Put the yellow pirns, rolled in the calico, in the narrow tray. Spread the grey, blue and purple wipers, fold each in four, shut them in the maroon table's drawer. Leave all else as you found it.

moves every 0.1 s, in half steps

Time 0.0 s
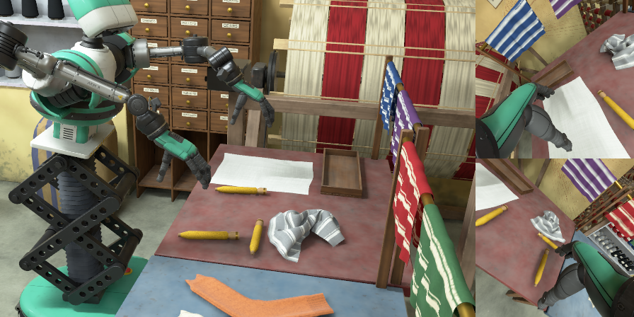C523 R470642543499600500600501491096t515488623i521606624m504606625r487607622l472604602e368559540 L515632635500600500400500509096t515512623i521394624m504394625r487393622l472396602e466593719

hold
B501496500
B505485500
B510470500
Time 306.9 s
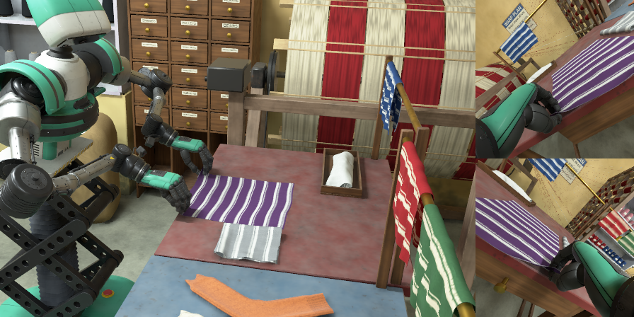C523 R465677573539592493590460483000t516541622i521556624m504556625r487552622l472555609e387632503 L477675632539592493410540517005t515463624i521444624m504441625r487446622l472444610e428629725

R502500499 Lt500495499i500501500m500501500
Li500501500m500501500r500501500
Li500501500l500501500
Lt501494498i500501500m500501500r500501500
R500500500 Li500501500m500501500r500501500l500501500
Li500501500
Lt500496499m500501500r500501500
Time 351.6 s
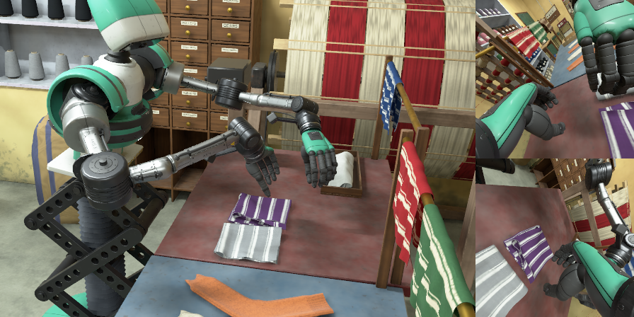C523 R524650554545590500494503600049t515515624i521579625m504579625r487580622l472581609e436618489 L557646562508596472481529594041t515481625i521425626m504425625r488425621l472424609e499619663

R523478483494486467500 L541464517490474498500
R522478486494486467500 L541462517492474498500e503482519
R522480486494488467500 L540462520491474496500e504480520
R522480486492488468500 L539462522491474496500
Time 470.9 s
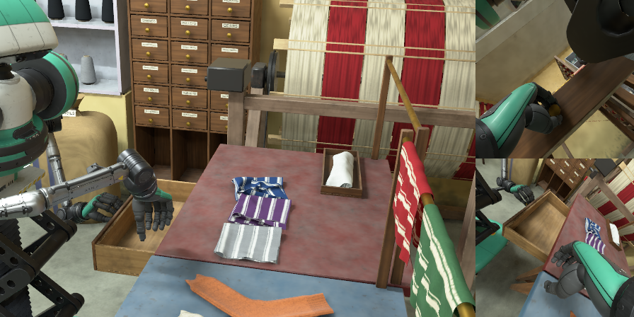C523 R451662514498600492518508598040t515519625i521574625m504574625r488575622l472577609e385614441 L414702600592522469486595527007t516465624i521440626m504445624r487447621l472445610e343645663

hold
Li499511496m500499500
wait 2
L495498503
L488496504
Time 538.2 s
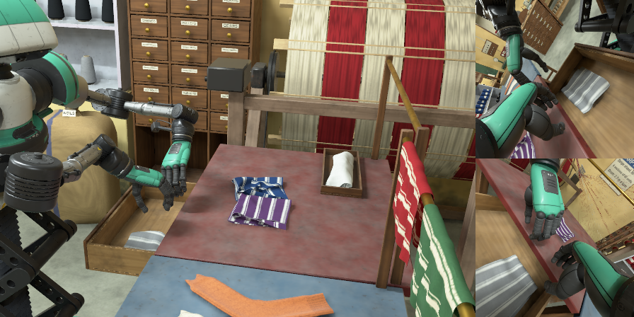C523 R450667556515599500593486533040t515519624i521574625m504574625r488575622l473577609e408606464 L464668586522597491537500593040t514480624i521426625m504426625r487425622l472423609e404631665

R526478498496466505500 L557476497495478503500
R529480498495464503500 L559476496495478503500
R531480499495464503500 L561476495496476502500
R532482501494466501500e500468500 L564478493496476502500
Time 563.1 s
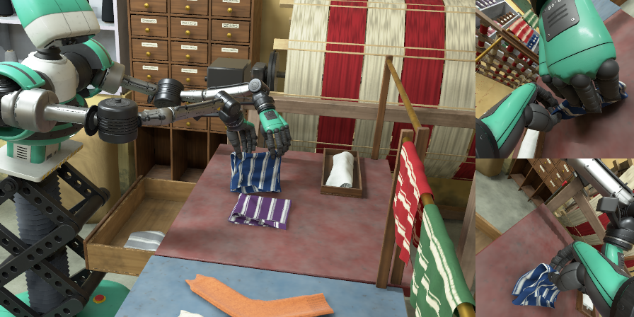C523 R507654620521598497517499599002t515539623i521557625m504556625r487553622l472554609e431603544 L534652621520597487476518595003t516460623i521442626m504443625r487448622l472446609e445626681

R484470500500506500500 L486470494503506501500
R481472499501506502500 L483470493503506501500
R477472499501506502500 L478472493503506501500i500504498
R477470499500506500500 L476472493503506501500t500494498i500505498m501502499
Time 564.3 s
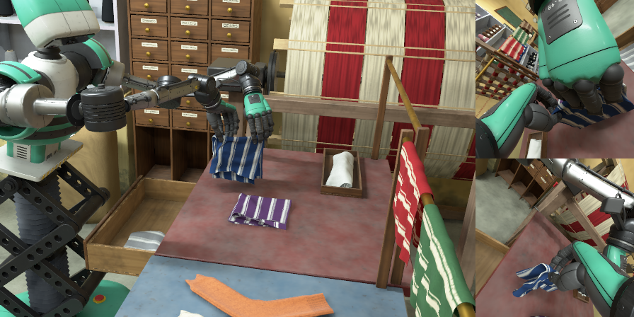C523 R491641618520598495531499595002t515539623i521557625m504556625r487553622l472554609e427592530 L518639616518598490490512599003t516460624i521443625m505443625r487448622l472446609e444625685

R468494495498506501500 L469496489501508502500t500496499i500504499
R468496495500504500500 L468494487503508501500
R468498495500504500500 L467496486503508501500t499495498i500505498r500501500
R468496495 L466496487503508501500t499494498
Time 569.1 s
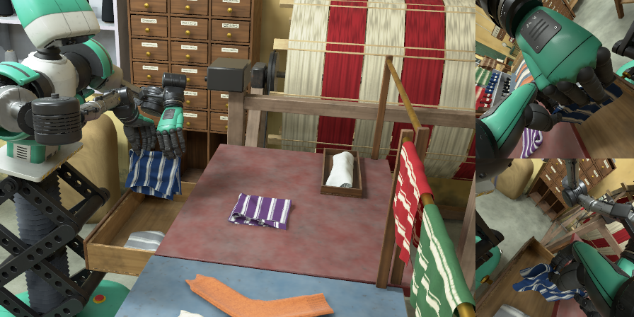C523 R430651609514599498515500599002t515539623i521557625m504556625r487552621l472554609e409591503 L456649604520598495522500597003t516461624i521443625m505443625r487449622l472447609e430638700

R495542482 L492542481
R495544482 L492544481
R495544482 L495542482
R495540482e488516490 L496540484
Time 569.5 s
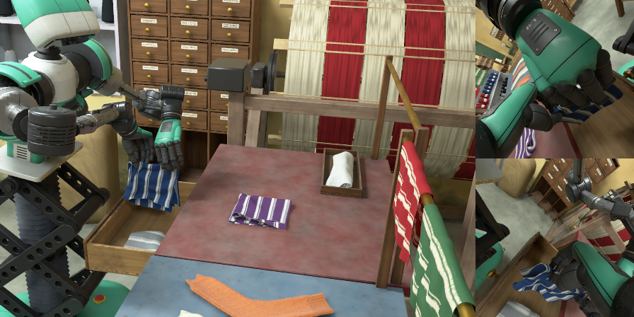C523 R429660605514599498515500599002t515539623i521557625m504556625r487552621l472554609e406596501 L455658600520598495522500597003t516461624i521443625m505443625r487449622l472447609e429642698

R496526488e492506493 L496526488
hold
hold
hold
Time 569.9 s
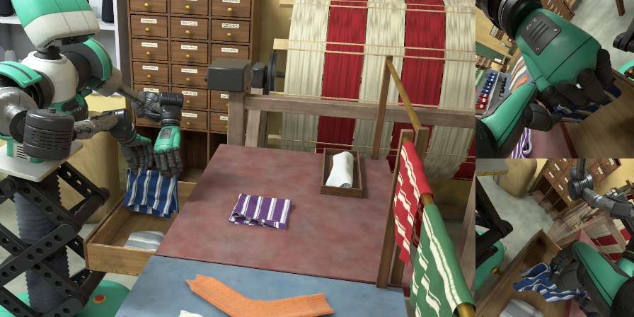C523 R428663604514599498515500599002t515539623i521557625m504556625r487552621l472554609e405597500 L454661598520598495522500597003t516461624i521443625m505443625r487449622l472447609e428643698

hold
R500514491 L498514492
R498530483 L496530484
R495540478 L495540478
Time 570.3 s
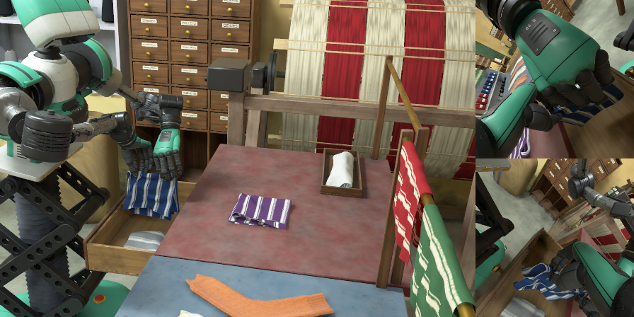C523 R428666602514599498515500599002t515539623i521557625m504556625r487552621l472554609e404599499 L454664597520598495522500597003t516461624i521443625m505443625r487449622l472447609e427644697

R496540480 L496538480
R496538484 L497538486
R499538494 L497538495
R502536508 L500534509
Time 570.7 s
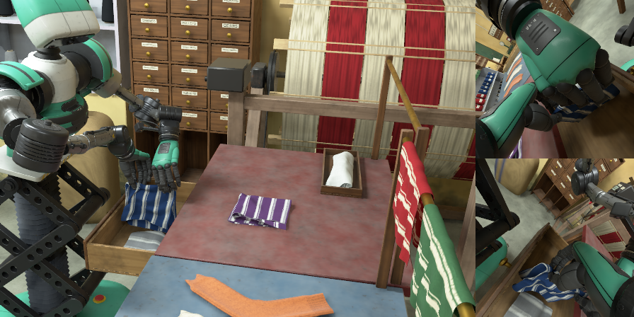C523 R428674599514599498515500599002t515539623i521557625m504556625r487552621l472554609e401603497 L453672594520598495522500597003t516461624i521443625m505443625r487449622l472447609e426647695

R504532520 L504532520
R504526532 L505526531
R506520537 L506520537
R507518539 L507518539
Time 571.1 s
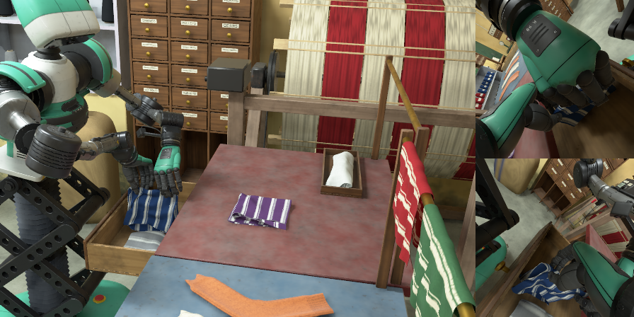C523 R429680605514599498515500599002t515539623i521557625m504556625r487552621l472554609e407608502 L455678599520598495522500597003t516461624i521443625m505443625r487449622l472447609e422647700

R506518537e533514532 L507520539
R505522536e530518534 L506522537
R507524535 L505524536
R507524535 L506524533
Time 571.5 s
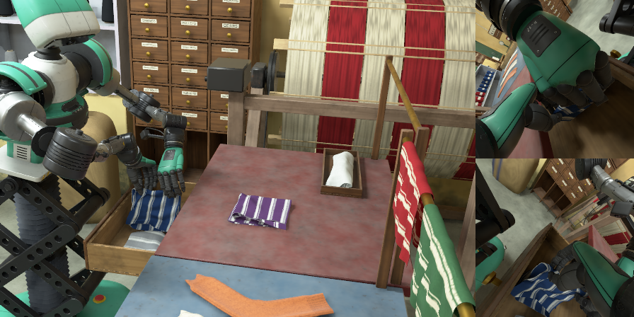C523 R430684612514599498515500599002t515539623i521557625m504556625r487552621l472554609e413612509 L456682607520598495522500597003t516461624i521443625m505443625r487449622l472447609e418645707

R506524533 L506526533
R504526532 L506526533
R505528531 L506528533
R505528531 L505528531
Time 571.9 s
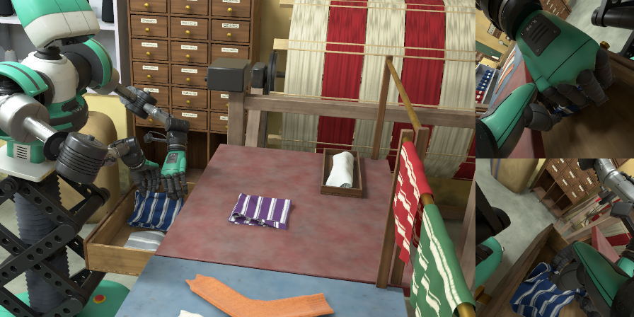C523 R431690619514599498515500599002t515539623i521557625m504556625r487552621l472554609e417617515 L458688613521598495522500598003t516461624i521443625m505443625r487449622l472447609e415643711

R505528531 L504528532
R505528531 L505528531
R506530528 L504530529
R505532527 L505532527
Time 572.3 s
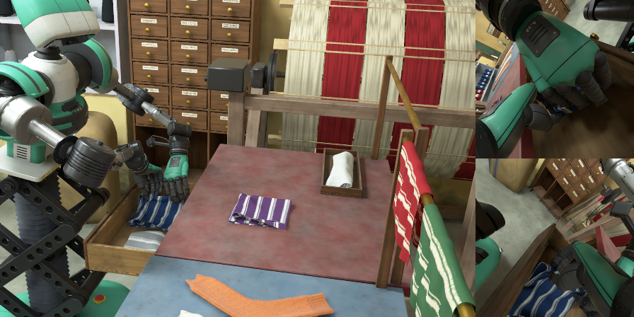C523 R433696625514599498515500599002t515539623i521557625m504556625r487552621l472554609e419622522 L459694620521598495522500598003t516461624i521443625m505443625r487449622l472447609e412642715

R505532527 L503532528
R504532525 L504532525
R505532522 L503532523
R502530517 L503530519
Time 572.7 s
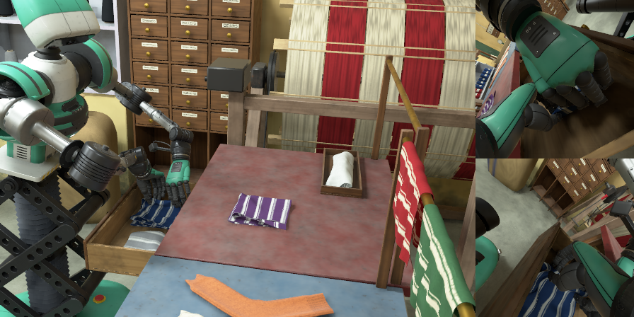C523 R434703630514599498515500599002t515539623i521557625m504556625r487552621l472554609e420627527 L460701625520598495522500598003t516461624i521443625m505443625r487449622l472447609e409641717

R501524515e503512519 L501524515
R500516509 L500516509
R501508506 L500510504
R501504502 L501504502
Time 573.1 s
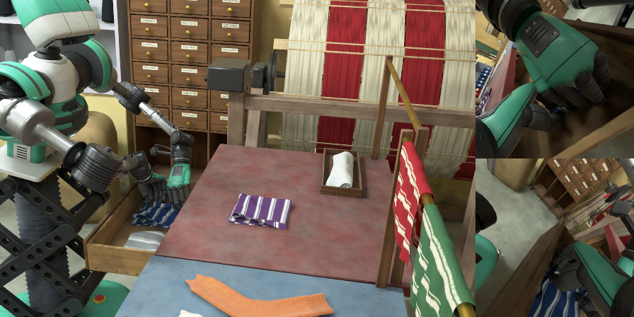C523 R434706633514599498515500599002t515539623i521557625m504556625r487552621l472554609e420629530 L460704627521598495522500598003t516461624i521443625m505443625r487449622l472447609e408642717

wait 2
Ri499497499
Rt500501500i499499500m500501500r500502500l500502500 Lt499498499i500503499m499500500r500498500l500498500
Rt500496501i500502500m500503500r500506500l500506500 Lt499503500i500499500m499497500r500493500l500494500
Rt500493501i500504500m500505500r500508500 Lt499506500i500496500m500496500l500491500
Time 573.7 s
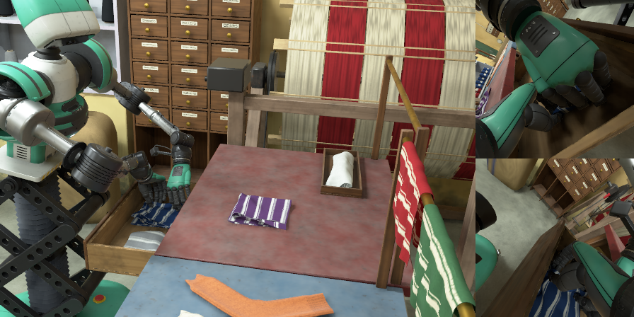C523 R434707633514599498515500599003t515539623i521558625m504557625r487554621l472556609e420629530 L460705627520598495522500598004t516462624i521443625m504443625r487447622l472445609e408642717

Rt500493501r500508500l500506500 Lt499507500m500496500r500492500l500492500
Rt500494500l500505500 Li500496500l500495500
Rt500495500i500502500m500502500r500503500l500505500 Lm500498500r500495500l500496500
R499498503t500494500i500503500m500503500r500503500l501505500 L499498503t500503500i500497500m500497500r500495500l500496500
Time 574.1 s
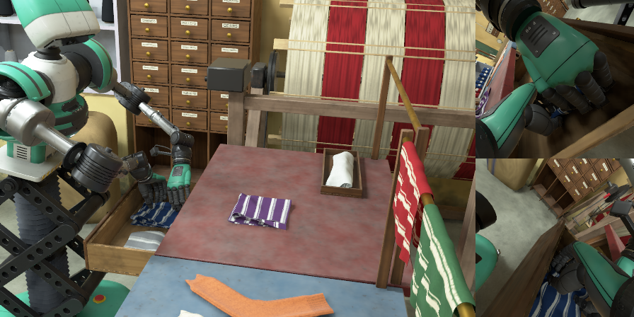C523 R434707633514599498515500599015t515531624i521561625m504561625r487562621l472564609e420629530 L460705627521598495522500598015t515468624i521438625m504439625r487439622l472436609e408642717

R500496504t500496500i500503500m500503500r500503500 L499496503i500497500m500497500
R499492503t500496500i500505500m500505500r500505500l500505500 L499492503t500505500i500495500m500495500r500495500l500495500
R500490500t500498500l500503500 L501492502t500503500i500497500m500497500r500497500l500497500
R500490500t500496500i500506500m500506500r500506500l500506500 L500490500t500506500i500494500m500494500r500495500l500494500
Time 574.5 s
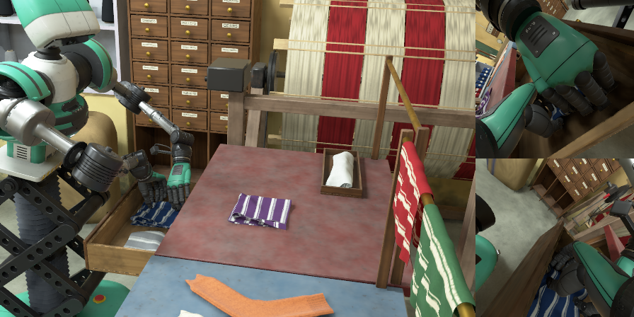C523 R434705633514599498515500599024t515527624i521566625m504566625r487567621l472569609e421629530 L460704628521598495522500598024t515472624i521434625m504434625r487433622l472431609e408641718

R500488500i500503500m500503500r500503500l500503500 L500488500t500503500i500497500m500497500r500498500l500497500
R500486500t500494500i500506500m500506500r500506500l500506500 L500484500t500507500i500494500m500494500r500494500l500494500
R500482500t500497500i500503500m500503500r500502500l500503500 L500482500t500503500i500498500m500497500r500497500l500498500
R500478500t501496500i500504500m500504500r500504500l500504500 L499478498t500505500i500495500m500495500r500495500l500496500
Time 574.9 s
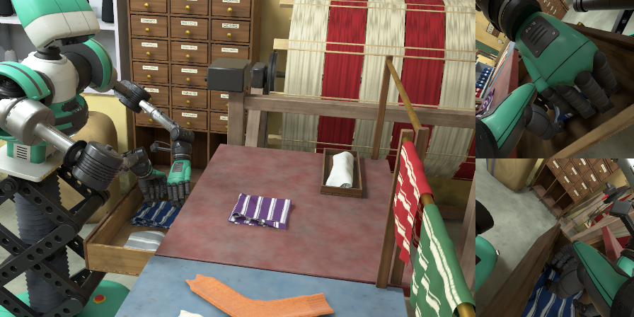C523 R434703633514599498515500599035t514522624i521572625m504572625r487573621l473575609e421627530 L460701628521598495522500598035t515478624i521429625m504428625r487428622l472426609e409640719

R500474500 L499474498
R498468501 L500468500
R498464501 L501464502
R500474500 L500474500
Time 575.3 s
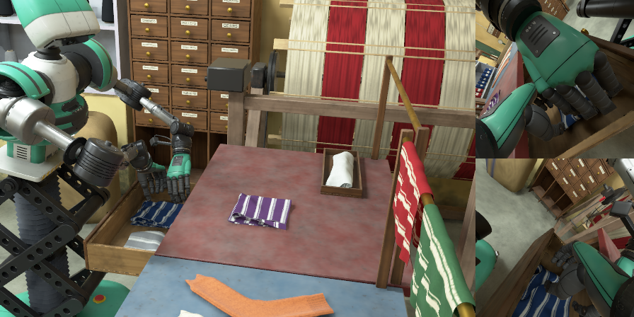C523 R434697633514599498515500599039t515520624i521574625m504574625r487575621l472576609e422624529 L460695628521598495522500598040t514481624i521425625m504425625r487425622l472424609e409638720

hold
hold
hold
R498498501
hold
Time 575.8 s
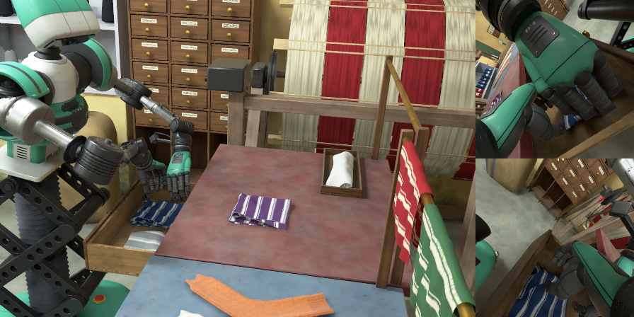C523 R434695633514599498515500599039t515520624i521574625m504574625r487575621l472576609e422624529 L460693627521598495522500598041t514481624i521425625m504425625r487425622l472424609e409638720

hold
R500500500
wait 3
L502492499t501505500i500495500m500495500r500495500l500494500
Rt500497500i500503500m500503500r500503500l500503500 L502484499
R500494500t500492500i500507500m500507500r500507500l500507500 L500470500
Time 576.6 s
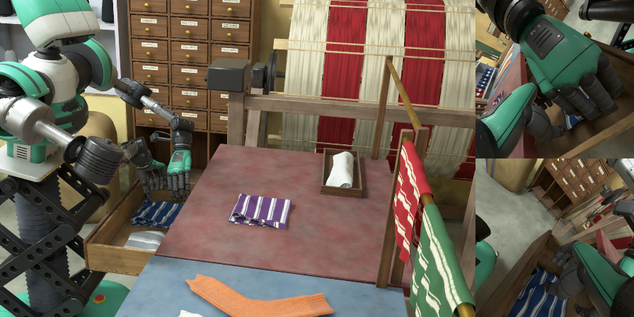C523 R434695633514599498515500599042t515519624i521575625m504576625r487576621l472578609e422624529 L460691627521598495522500598049t515485624i521421625m504421625r487421622l472418610e410637720

R500486500i500507500 L497456499
R500470500 L500438500
R500458500 L504426500
R502442499l500501500e511462494 L512420501
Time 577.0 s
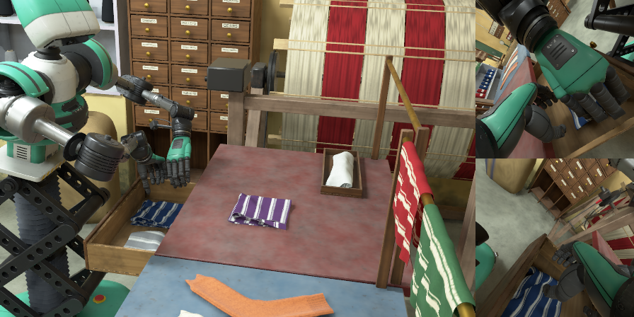C523 R434689633514599498515500599054t515512624i521581625m504581625r487581621l472583609e423621528 L460679627521598495522500597050t515485624i521420625m504420625r487420622l472418609e411634721

R502432499e511456494 L525420500500496500500
R507424496e509452491 L549434499499494503500
R513424491e504452486 L576450498497492504500
R531434477 L594466497497490504500
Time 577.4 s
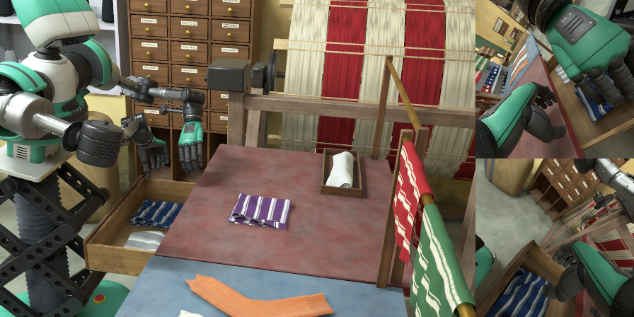C523 R436674632514599498515500599054t515512624i521581625m504581625r487582621l472584609e424612526 L472666627519598495518502598050t515485624i521420625m504420625r487420622l472418609e417633718

R551446464 L601474498498490501500
R565462452501502502500 L599482499498490501500
R573476445 L597486498497490499500
R576482443500502500500 L594492497497488499500
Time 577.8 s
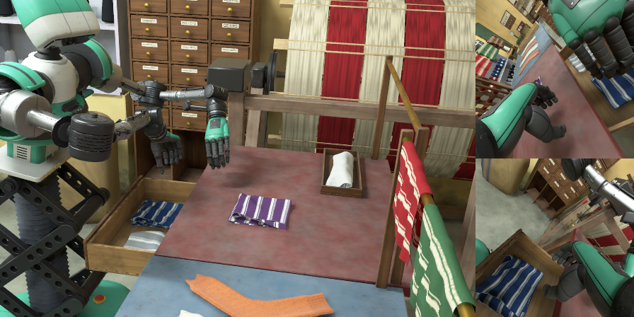C523 R449667622514599498516500599054t515512624i521581625m504581625r487582621l472584609e421605519 L492663627518598494511504599050t515485624i521420625m504420625r487420622l472418609e427634708

R576484443 L591496497499488498500
R575484444e487488480 L588500496499490498500
R575484446e490492485 L586504495499490498500
R577488450500502500500e494498492 L581506495499490498500
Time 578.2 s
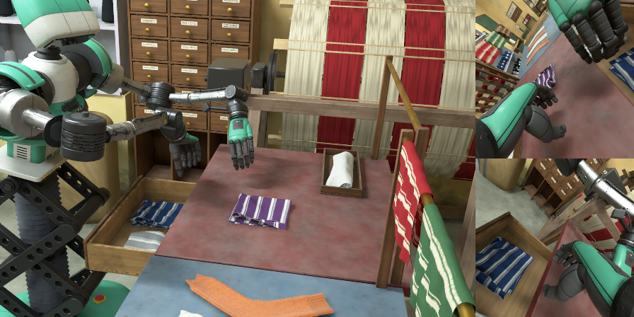C523 R465664611514599498516500599054t515512624i521581625m504581625r487582621l472584609e419603514 L509663626518598495504505600050t515485624i521420625m504420625r487420622l472418609e435633698

R577492452e499506498 L577506495499490498500
R578494456499502498500e503506505 L568506495499492498500
R579498460e508510511 L555506498501494497500
R579500465e512510518 L538502500501496497500
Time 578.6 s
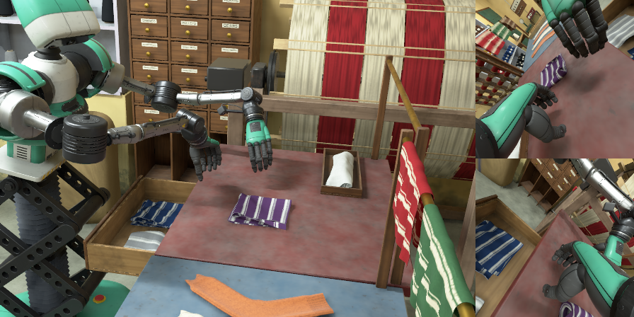C523 R481663602514599498517500599054t515512624i521581625m504581625r487582621l472584609e419605515 L522664625519598495499505600050t515485624i521420625m504420625r487420622l472418609e442629688

R576504468e516514526 L522502499
R579502469499502498500e516512530 L512498501499498498500
R577504470e519512535
R577504470e519512540
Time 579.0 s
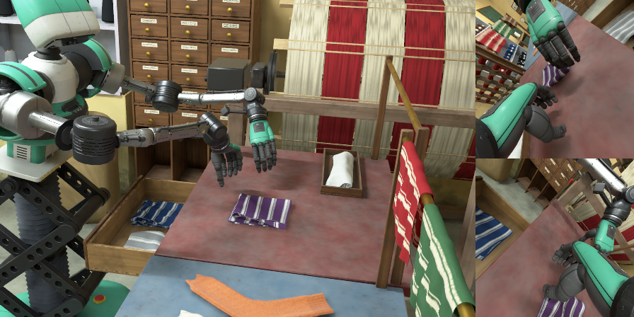C523 R497664596514599497518500598054t515512624i521581625m504581625r487582621l472584609e422607521 L524664625519598495498506600050t515485624i521420625m504420625r487420622l472418609e443628685

R575504471e520510546
R566512476501502497500e520510546
R553520481
R535526488
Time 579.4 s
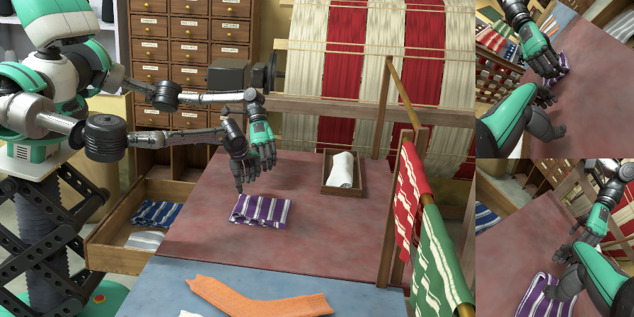C523 R510667591515599498519500598054t515512624i521581625m504581625r487582621l472584609e427610530 L524664625519598495498505600050t515485624i521420625m504420625r487420622l472418609e443629686

R520526494
R508524498
R506518499
R504512500
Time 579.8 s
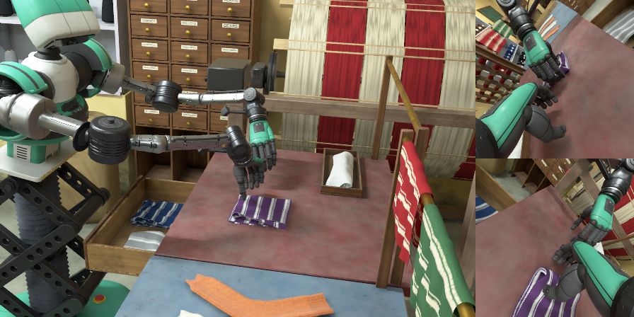C523 R512672591515599498519500598054t515512624i521581625m504581625r487582621l472584609e427613534 L524664625519598495498505600050t515485624i521420625m504420625r487420622l472418609e443629686

R502508499
hold
hold
hold
R502504499
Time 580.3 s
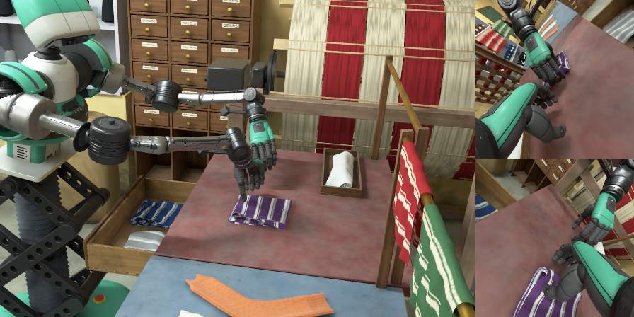C523 R512673591515599497519500598054t515512624i521581625m504581625r487582621l472584609e427613535 L524664625519598495498506600050t515485624i521420625m504420625r487420622l472418609e443629686

R505508497
R504512498
R502512499
R500508500
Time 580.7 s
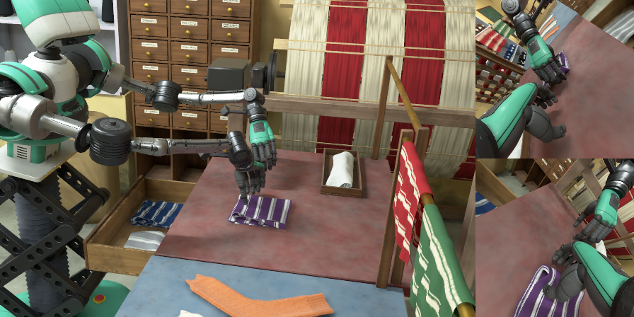C523 R513675590515599497519500598054t515512624i521581625m504581625r487582621l472584609e428614536 L524664625519598495498506600050t515485624i521420625m504420625r487420622l472418609e443629686

hold
hold
hold
R500506500
R500510500
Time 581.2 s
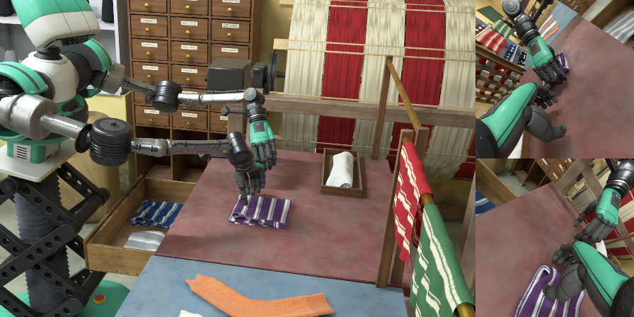C523 R513676590515599497519500598054t515512624i521581625m504581625r487582621l472584609e428615537 L524664625519598495498506600050t515485624i521420625m504420625r487420622l472418609e443629686

R500512500
R500510500
R500508500
R499508498t500503500i500498500m500498500r500498500l500498500
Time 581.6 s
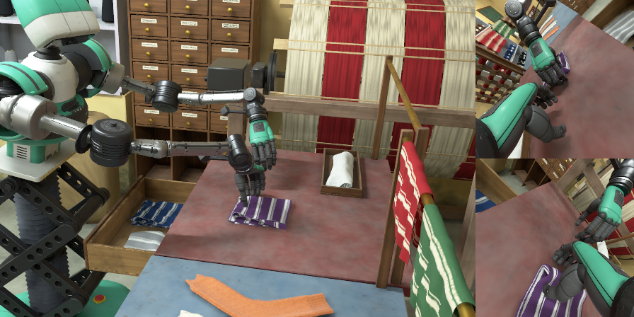C523 R513677590515599497519500598054t515512624i521581625m504581625r487582621l472584609e428615537 L524664625519598495498506600050t515485624i521420625m504420625r487420622l472418609e443629686

R498508496t500506500m500499500r500494500l500494500
R499508494t500503501m500498500r500498500l500499500
R499508494500500500500t500503501m500499500r500495500l500496500
R499508494t501507500i500497500m500498500l500496500
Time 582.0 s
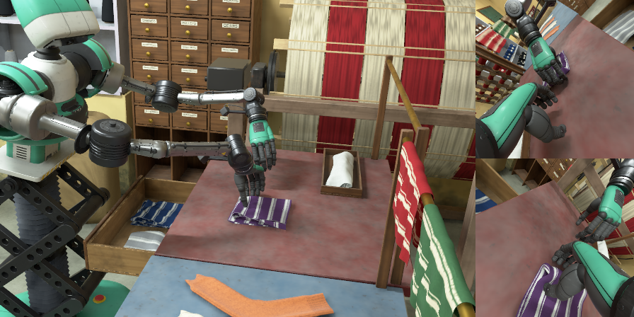C523 R512677590515599497519500598049t515515624i521579625m504579625r487577621l472580610e428615537 L524664625519598495498506600050t515485624i521420625m504420625r487420622l472418609e443629686

R499508494t500504500i500495500m500496500l500496500
R501508493t500504500m500495500r500497500l500496500
R499508494t500504500i500495500m500495500
R498508492i500495500m500495500r500496500l500496500
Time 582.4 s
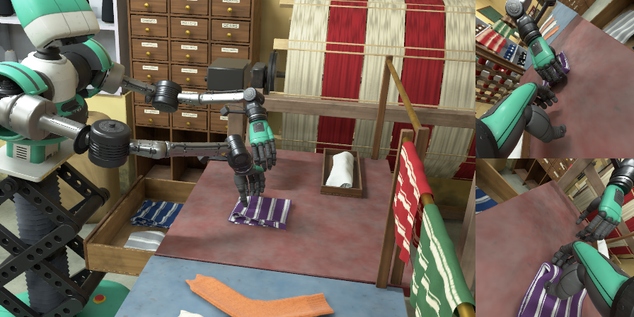C523 R512677589515599497519501598039t515519624i521573625m504574625r487573621l472575610e427615536 L524664625519598495498506600050t515485624i521420625m504420625r487420622l472418609e443629686

R498508492t500504500m500496500
R501508493i500496500m500495500r500495500l500496500
R501508493t500503500i500496500
R499508494i500496500m500495500r500496500l500496500
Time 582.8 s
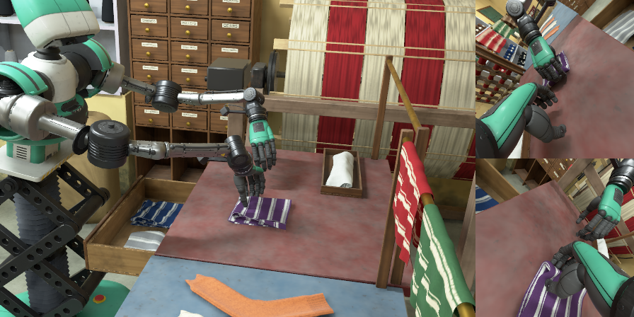C523 R512677587515599497519500598030t515523624i521569625m504568625r487568621l472571610e427616535 L524664625519598495498506600050t515485624i521420625m504420625r487420622l472418609e443629686

R498508492t500503501i500496500
R498508492i500495500m500495500r500496500l500495500
R500508491t500503501
R500510491t500504500i500495500m500495500r500495500l501495500
